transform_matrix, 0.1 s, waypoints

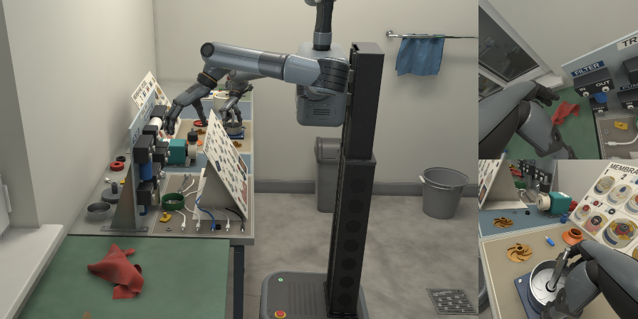R 407 -510 53, -25 26 -93, 79 62 -4, 51, tips 16 2 124, 28 95 126, 6 45 63, -14 43 56. L 471 380 379, 0 0 -100, -87 -50 0, 96, tips 17 13 122, 29 -106 123, 6 -107 125, -18 -107 121. Base. Camera 204 1880 949, 6 -91 -41, -100 -8 1
right matrix: -0.565 0.787 -0.248 0.407 0.745 0.616 0.257 -0.510 0.355 -0.039 -0.934 0.053; gripper: 0.051; thumb: 0.016 0.002 0.124; index: 0.028 0.095 0.126; middle: 0.006 0.045 0.063; ring: -0.014 0.043 0.056
left matrix: 0.501 -0.865 0.003 0.471 -0.865 -0.501 0.000 0.380 0.001 -0.003 -1.000 0.379; gripper: 0.096; thumb: 0.017 0.013 0.122; index: 0.029 -0.106 0.123; middle: 0.006 -0.107 0.125; ring: -0.018 -0.107 0.121
base: 0.000 0.000 0.000

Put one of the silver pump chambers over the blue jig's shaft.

right matrix: -0.563 0.787 -0.252 0.406 0.746 0.615 0.254 -0.509 0.355 -0.045 -0.934 0.051; gripper: 0.053; thumb: 0.016 0.001 0.124; index: 0.028 0.096 0.126; ring: -0.013 0.043 0.056
left matrix: 0.494 -0.870 0.004 0.471 -0.870 -0.494 0.000 0.380 0.002 -0.004 -1.000 0.380
base: 0.000 0.000 0.001
